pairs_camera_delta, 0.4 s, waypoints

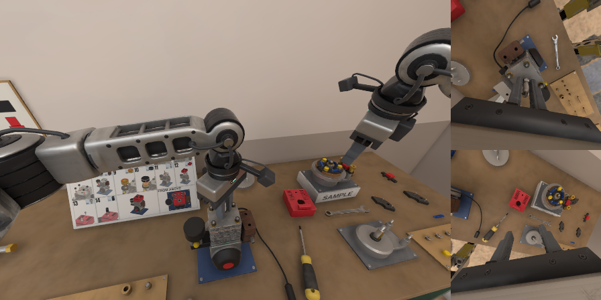R 300 3 401, 6 63 77, 71 -58 41, 53. L -3 140 403, 0 83 55, -60 44 -67, 15. Base. Camera 542, 0 -83 -55

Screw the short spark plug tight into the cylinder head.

R: position x=+0 y=+0 z=+0 | L: rotation rx=+0.0 ry=+43.0 rz=+28.5 grip=-8 | base forward=+0 left=+0 turn_left=+0.0
